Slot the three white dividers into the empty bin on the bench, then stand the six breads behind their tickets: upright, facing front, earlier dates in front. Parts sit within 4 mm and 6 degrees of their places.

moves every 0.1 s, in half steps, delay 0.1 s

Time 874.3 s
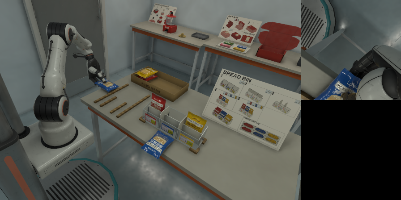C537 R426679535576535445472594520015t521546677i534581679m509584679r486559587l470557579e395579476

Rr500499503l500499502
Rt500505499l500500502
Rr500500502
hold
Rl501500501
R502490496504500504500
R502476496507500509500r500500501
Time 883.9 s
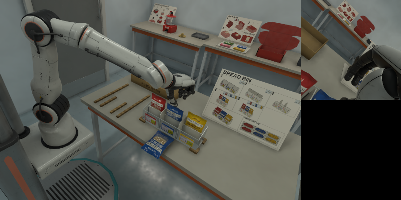C537 R542635438527595514559472576040t521535677i534597678m509597678r486557594l470555585e411553411

hold
hold
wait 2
R496500502
hold
hold
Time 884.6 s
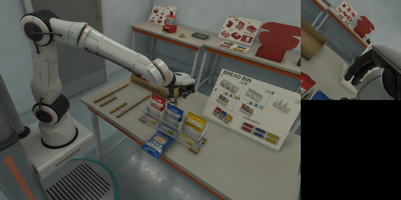C537 R541634438527595514559472576040t521535677i534597678m509597678r486557594l470555585e411553411

hold
R492488495504506504500t500495500i500505500m500505500
R483478488509514509500t500494500i500506500m500506500
R474466483513520513500
R466458480516524516500
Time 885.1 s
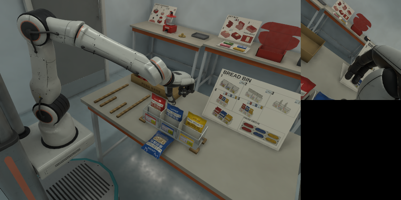C537 R539631436524596517566472570050t521531677i534602678m509602678r486557594l470555585e408553411

R464454476518526518500
R462454476518528520500
R464456476518528522500
R462456476518528520500
R464458476516528520500
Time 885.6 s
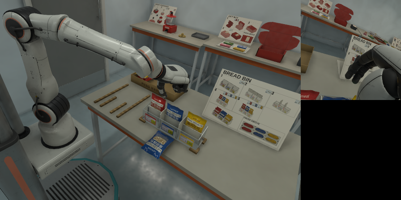C537 R529619431513595529586475545052t521530677i534603678m509603678r486557594l470555585e397552413

R464460476516526520500
R466466476518526520500
R467472474518526522500
R469480474518526522500
R473488473516526520500
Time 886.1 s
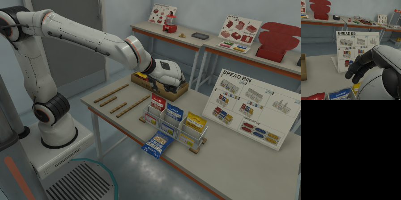C537 R519610424505590542598487518052t521530677i534603678m509603678r486557594l470555585e387553416

R475496473516526520500
R475502473518528522500
R475506471518528522500
R475508471516526520500
R475508471516526520500
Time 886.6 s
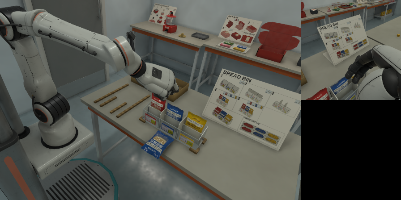C537 R512609417502582557599505490052t521530677i534603678m509603678r486557594l470555585e383553419

R475510473518526520500
R477512473518526520500
R477514473516526522500
R479520472516526522500
R481524474518526520500
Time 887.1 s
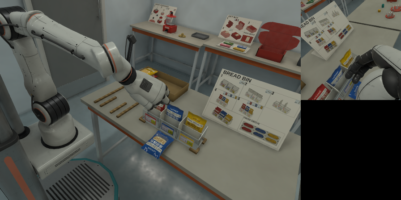C537 R505612410504572569591526467052t521530677i534603678m509603678r486557594l470555585e380554422

R483530474518526520500
R483532474516526520500
R483534474516526520500
R485538474516526520500
R485540474518528522500
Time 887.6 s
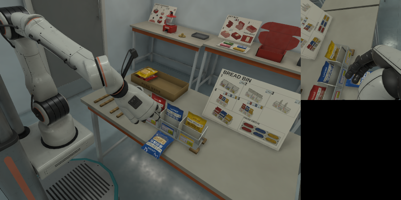C537 R501620403511560579573549452052t521530677i534603678m509603678r486557594l470555585e381554423

R484538476518526520500
R486540476516526520500
R486544476516526520500
R488548479516528520500
R492552479516528520500
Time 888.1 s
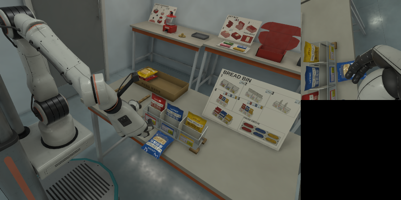C537 R498631397523550584548569446052t521530677i534603678m509603678r486557594l470555585e385553422

R496560479518528520500
R498564482518526520500
R500570484516526520500
R504574482516528520500
R504578484516528520500
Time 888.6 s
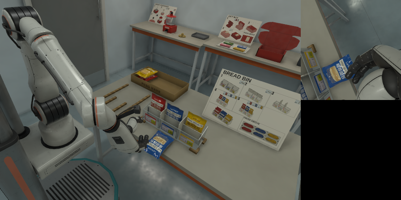C537 R498648391536540584520585451052t521530677i534603678m509603678r486557594l470555585e392552417

R504578484516528520500
R504578484516528520500
R504576484516528520500
R503574486516528520500
R503568488514526520500
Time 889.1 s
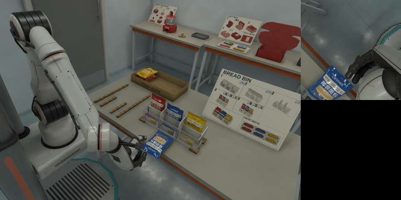C537 R500669387550534579492593465052t521530677i534603678m509603678r486557594l470555585e405552405

R503550490508520515500
R501532494505514509500
R500514498
R500504500500502502500
hold
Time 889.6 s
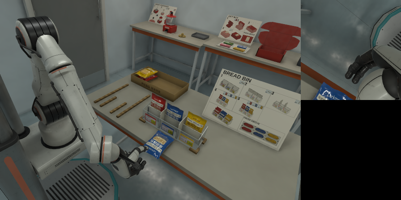C537 R502679384558533575480594474052t521530677i534603678m509603678r486557594l470555585e413554398

hold
hold
hold
hold
R507498509
R518498518500498500500
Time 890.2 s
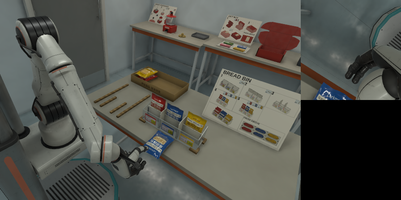C537 R502679384557534575479594473052t521530677i534603678m509603678r486557594l470555585e413554398

R533498530498496500500
R542498541498496500500
R542500543500496500500
R538498536500496500500
R527498525
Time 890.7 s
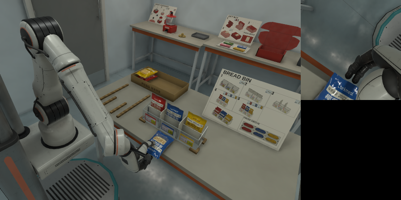C537 R510679393555534576480594472052t521530677i534603678m509603678r486557594l470555585e416555399

R516498516500498500500
hold
hold
R498500502
hold
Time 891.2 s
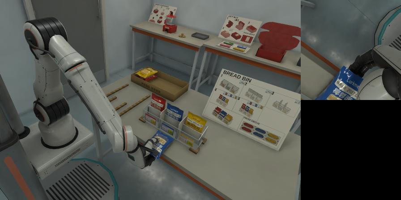C537 R514679397554535577480594472052t521530677i534603678m509603678r486557594l470555585e418555399

hold
hold
hold
Rt500506500i500495500m500495500
Rt500512500i500490500m500490500
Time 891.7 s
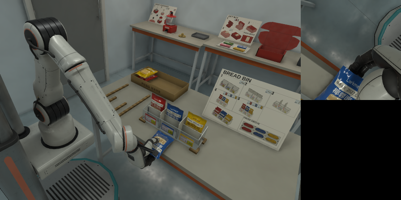C537 R514679397554534577480594472052t521530677i534603678m509603678r486557594l470555585e418555399

Rt500513500i500488500m500488500
Rt500511500i500488500m500487500
Rt501502499i500498499m500498499
Rt502516495i499491497m500492496r500501497l500501497
Rt503531490i497485496m499485494r500500496l501501496
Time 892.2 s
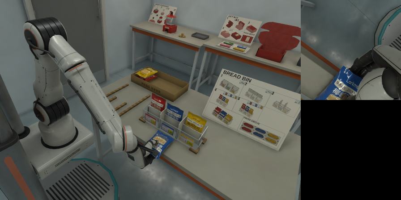C537 R514679397554534577480594472026t521542677i534589678m509589678r486557594l470555585e418555399

Rt503535488i497482495m499482494r500500496
Rr500500496l501501496
Rt503525490i499488496m500488495r500500496
Rt503523491r500500496l501501497
Rt503521492m500489496r500501496l500501497
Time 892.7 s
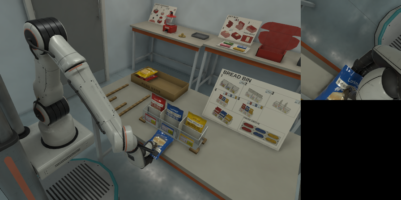C537 R514679397554534577480594472004t522556673i533582676m508582676r486557588l470557579e418555399

Rt502519493i498490497r500501496l500501497
Rt502514495i499493498m499492497r500501496l500501497
Rt502511497i499494499m499493498r499501496l500501497
Rt501507498i499496499m500495499l500501497
Rt501505499i499498500m500496499r499502498
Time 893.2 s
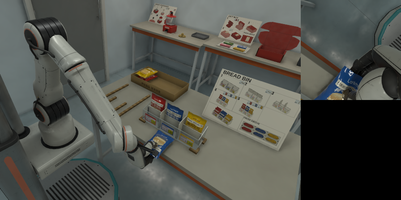C537 R514679397554534577480594472007t521554675i534581677m509582677r486558582l470558574e418555399

Rt501504499m500497499l500501499
Rt501503499i500499500m500498499r500502499
Rt501503499r500501501l501499501
Rt501503499i501500500m500498499r500500503l501498503
Rt501503500m500498500r500499505l501498504
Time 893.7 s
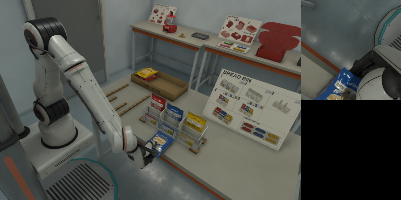C537 R514679397554534577480594472013t521548676i533581677m509583678r486560580l469559572e418555399

Rr500498505l501498505
Ri499499500m500498500r500499505l501499504
Rt500504499r500499504l501499504
Rr500499503
Rr500499503l500500502
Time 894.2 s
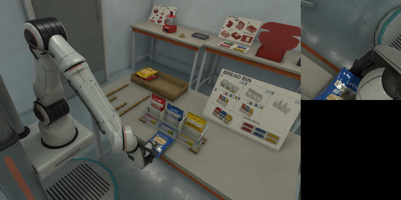C537 R514679397554534577480594472016t521547677i534584678m509584679r486558588l470556579e418555399

Rl500500502
Rr500500502
hold
hold
R502486502494500503500l501500501
R504468504487500509500r500500501
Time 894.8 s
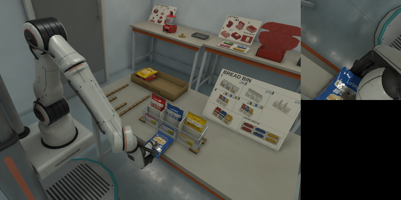C537 R514679397554534577480594472016t521546677i533584678m509584679r486557591l470556582e418555399

R503450508478500516500
R503442510472498519500
R503444508472494515500
R497454506477488508500
R492470503482478498500
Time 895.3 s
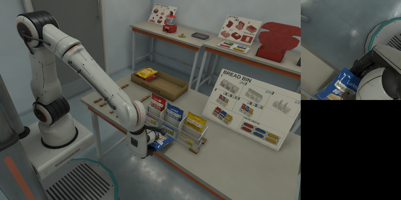C537 R514668397547556568470583453016t521546677i533584678m509584679r486558592l470556583e409553408

R486484500487472491500
R482492500491468487500
R480494500494466483500
R478494498494466483500
R480494498492468483500
